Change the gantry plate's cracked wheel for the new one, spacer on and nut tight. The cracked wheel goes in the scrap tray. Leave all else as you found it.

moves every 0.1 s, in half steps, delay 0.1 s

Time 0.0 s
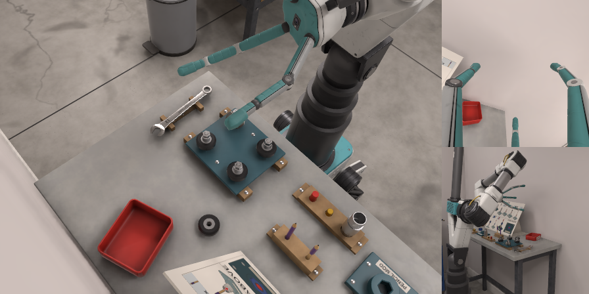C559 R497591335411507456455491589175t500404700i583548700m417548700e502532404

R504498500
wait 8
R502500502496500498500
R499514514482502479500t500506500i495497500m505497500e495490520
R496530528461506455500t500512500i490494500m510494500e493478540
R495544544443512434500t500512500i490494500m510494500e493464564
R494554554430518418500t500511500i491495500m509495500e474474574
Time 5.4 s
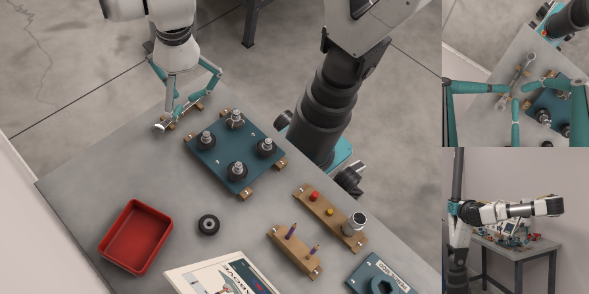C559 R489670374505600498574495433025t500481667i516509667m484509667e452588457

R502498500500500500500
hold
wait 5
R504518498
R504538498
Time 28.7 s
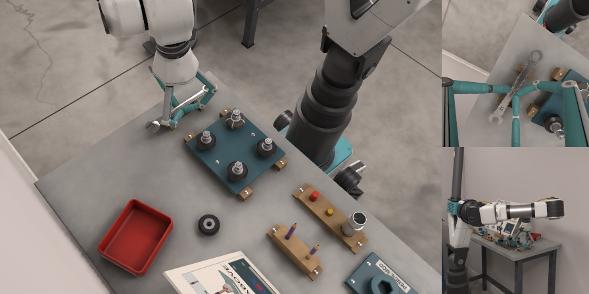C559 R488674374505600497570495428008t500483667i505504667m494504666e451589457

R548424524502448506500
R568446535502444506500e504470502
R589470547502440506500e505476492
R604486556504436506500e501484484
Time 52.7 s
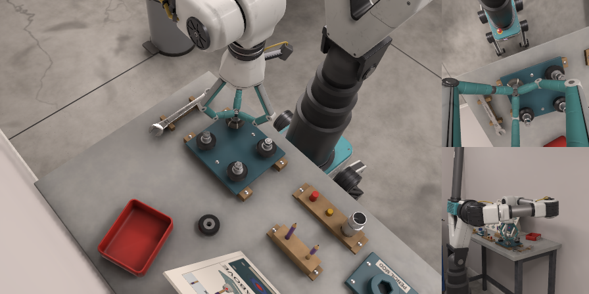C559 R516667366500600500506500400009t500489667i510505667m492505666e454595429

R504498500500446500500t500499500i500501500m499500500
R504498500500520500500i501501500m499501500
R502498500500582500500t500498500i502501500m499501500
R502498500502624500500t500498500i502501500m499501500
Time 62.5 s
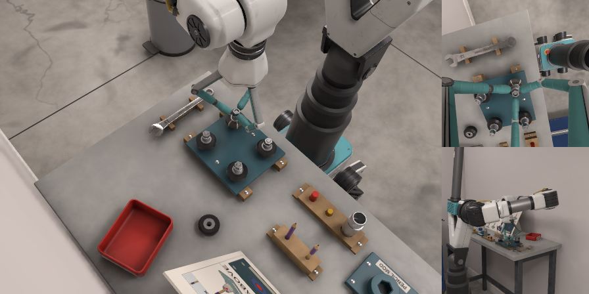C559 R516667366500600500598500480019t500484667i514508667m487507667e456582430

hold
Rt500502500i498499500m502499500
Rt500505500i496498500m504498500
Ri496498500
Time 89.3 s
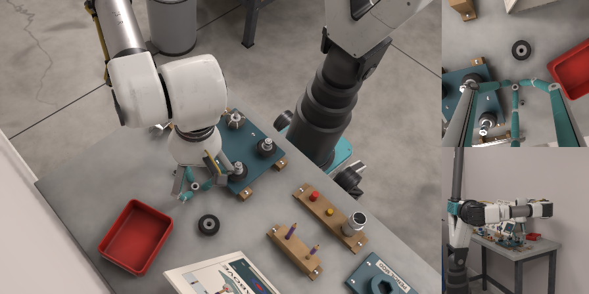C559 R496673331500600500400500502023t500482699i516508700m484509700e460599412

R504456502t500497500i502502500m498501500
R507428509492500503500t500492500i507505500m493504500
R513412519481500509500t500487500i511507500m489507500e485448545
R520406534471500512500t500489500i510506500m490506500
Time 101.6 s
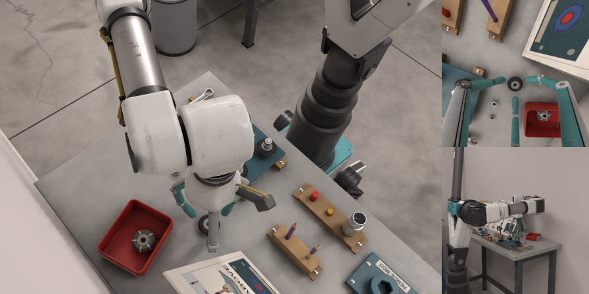C559 R503670312500600500417500444053t500467699i529517699m472516700e471597394

R502518500
hold
hold
hold
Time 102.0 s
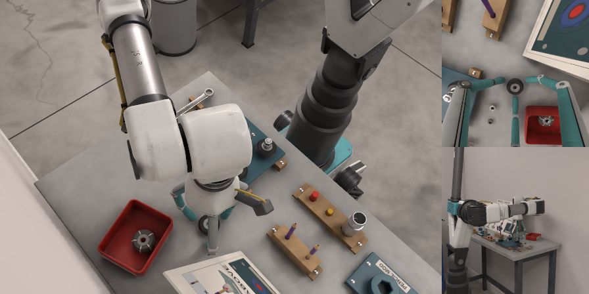C559 R503673312500600500417500444053t500467699i529517699m472516700e471598394

Rt500505500i495497500m505497500
Rt500511500i490494500m510494500
Rt500511500i490494500m511494500
Rt500502500i497498499m504498499
Rt500504498i493496497m508495497
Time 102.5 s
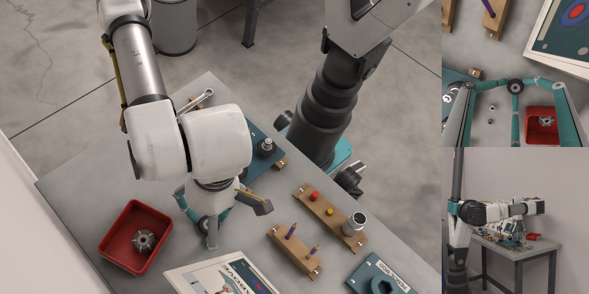C559 R503673312500600500417500444037t500476700i522513700m479513700e471598394

Rt500505498i491495497
Rt500508498i490495497m509494497
hold
hold
R504484500m510494497
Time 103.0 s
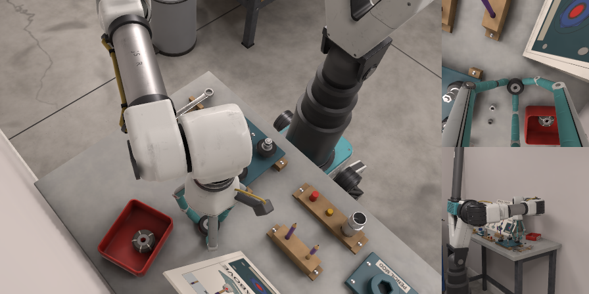C559 R503673312500600500417500444035t500476699i521512699m479512699e471598394

R504466504496498502500i490495497
R505438512490496503500t500508498
R508418523481492507500
R511400537473488510500
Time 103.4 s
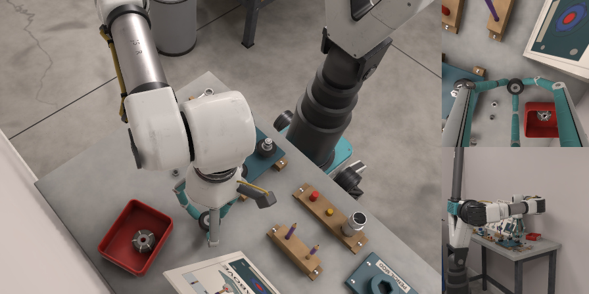C559 R504664313498600494419495442035t500476699i521512699m479512699e469594398

R516394551467486514500
R521408574465484513500
R525432594463484515500
R531460617465484515500
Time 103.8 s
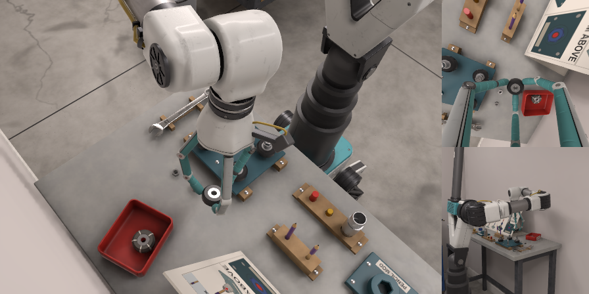C559 R506651322492597476424479439035t500476699i521512699m479512699e461586412

R534480629469486516500
R536492635491484509500
R536496631516482501500
R533498625538478495500
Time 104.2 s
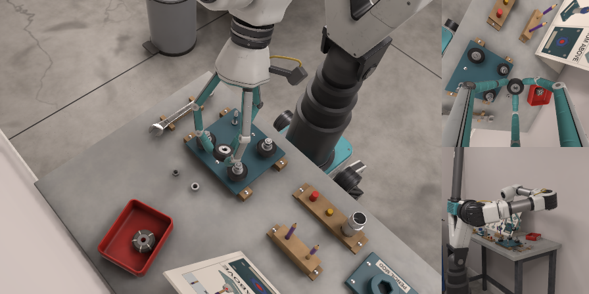C559 R510648342488593466431468435035t500476699i521512699m479512699e456584428

R531500617549478490500e494494526
R526508602551480488500
R524518584545482487500
R518530559535486491500
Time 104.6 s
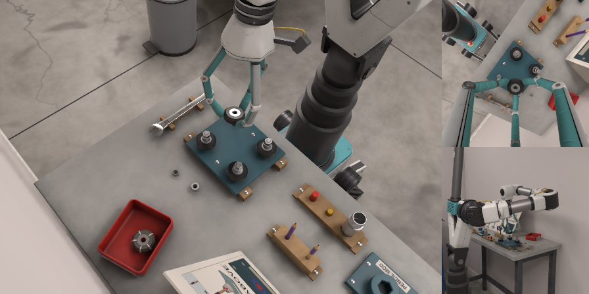C559 R515650361497599489438489422035t500476699i521512699m479512699e455583431

R513534539525490494500
R508526521
R505514510508498499500
hold
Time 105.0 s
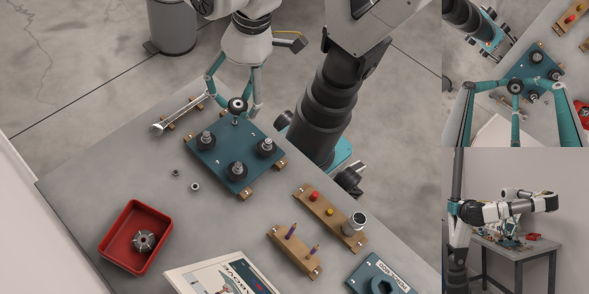C559 R516655366500600500441500419035t500476699i521512699m479512699e455586429

hold
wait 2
R502504498
R500508498m510493497
R500510500
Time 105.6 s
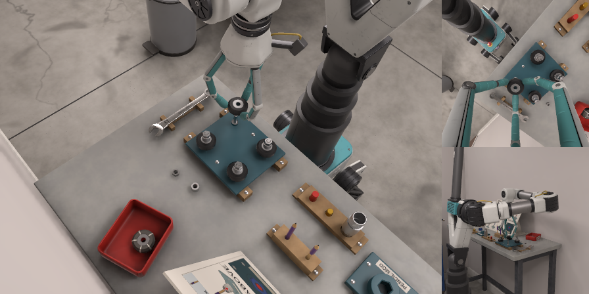C559 R516655366500600500441500419035t500476699i521512699m479512699e455587429

R502508500
R502506500
R504506500
R502508500
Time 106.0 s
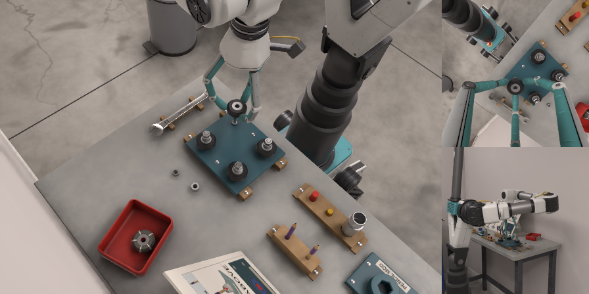C559 R516657367500600500441500419035t500476699i521512699m479512699e455588429

R504510500
R502512500
R504512500
R502512500
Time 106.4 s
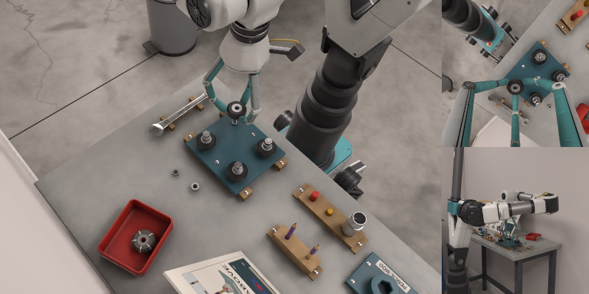C559 R516658367500600500441500419035t500476699i521512699m479512699e454589429

R502512500
R502512498
R502512498
R504512498
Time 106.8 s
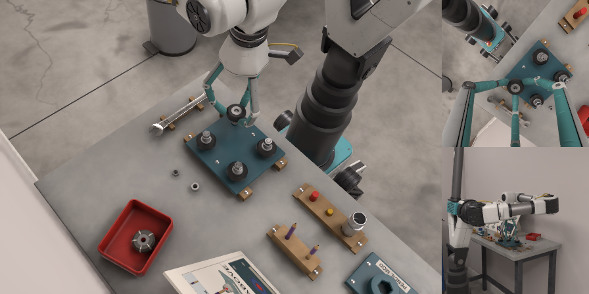C559 R516661367500600500441500419035t500476699i521512699m479512699e454590429

R504512500
R504512500
R502512500
R502510500
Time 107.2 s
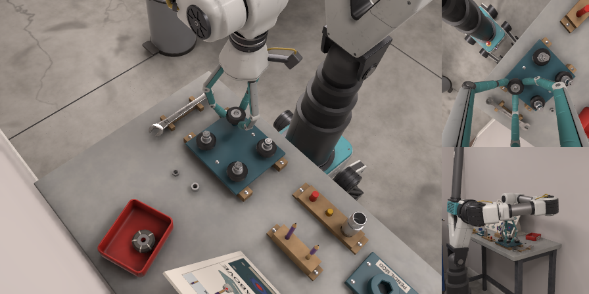C559 R516663367500600500441500419035t500476699i521512699m479512699e454592429

R502512500
R504512500
R504512500
R502508498
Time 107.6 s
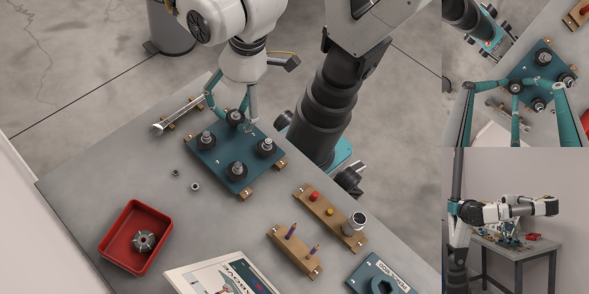C559 R516665367500600500441500419035t500476699i521512699m479512699e454593429

hold
hold
hold
Rt500505499i494496499m507495498
Rt500501500i499499500m502499500
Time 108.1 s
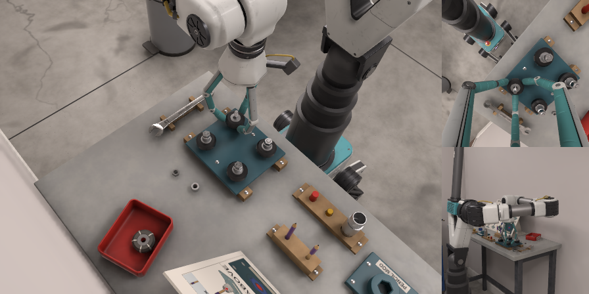C559 R516666366500600500441500419035t500476699i521512699m479512699e454593429

Rt500499500i501500500m499500500
Rt500499500i501501500m499501500
R504500500t500498500i501501500m498501500
Rt500498500i502502500m498501500
Rt500498500m498501500
Rt500498500i502501500m497502500
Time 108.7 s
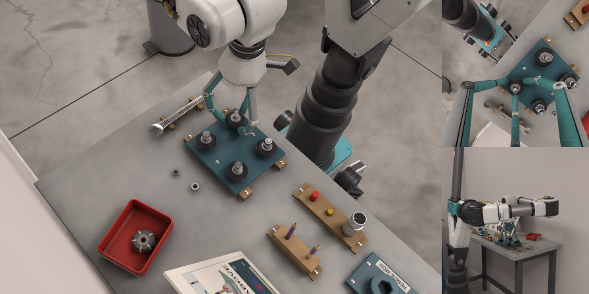C559 R516666366500600500441500419042t500473699i524514699m476513700e454593429

hold
Rt500499500
Rt500499500
Ri501501500
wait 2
R502476500
R502454498498500502500t500502500i498499500m503499500
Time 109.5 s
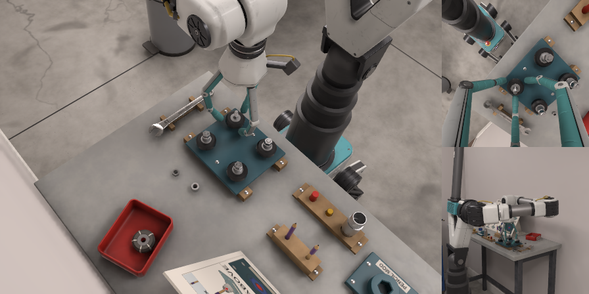C559 R516666367500600500441500419047t500470699i526515699m474515700e454593429

R499432492492496503500t500508500i493496500m505497500e499462518
R493426481483492507500t500509500i492495500e498458524
R483438465473486512500t500504500i496498500m505497500e498462530
R472454446465482515500m501500500
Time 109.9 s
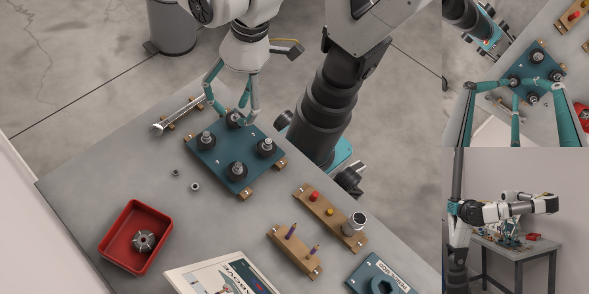C559 R514655364497600493444493417032t500479699i519511699m479512700e454587431

R458474421460476521500t500504499i495497498m506496498
R447488400464472521500t500501500i499499500m502499500
R437494381489470511500t500502500i497498500m504498499
R435498375518472499500t500505499i493496498m508496498
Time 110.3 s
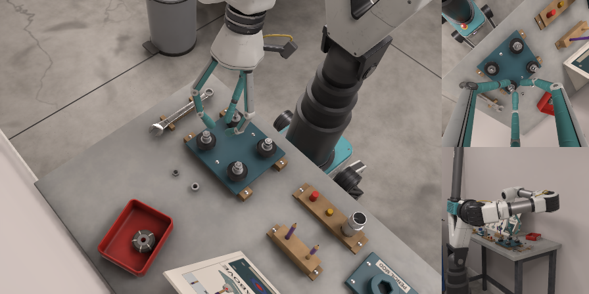C559 R506652348490596474458472414026t500480699i517510699m483510699e454586432

R442514385537474491500t500501500i499499500m502499500
R455532406541476489500t500498501i503502501m497502501
R471550436535482491500m495503502
R481558460525486492500
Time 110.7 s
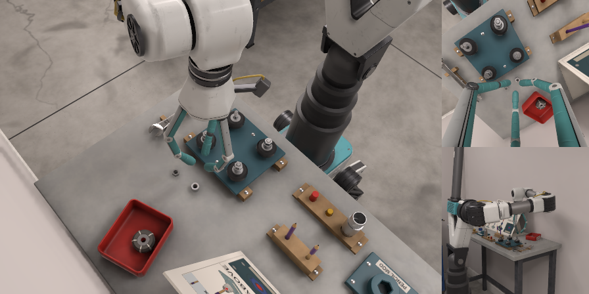C559 R498658332498600496470495405026t500480699i517510699m483510699e459589416

R492544479
R497526492506496498500
hold
hold
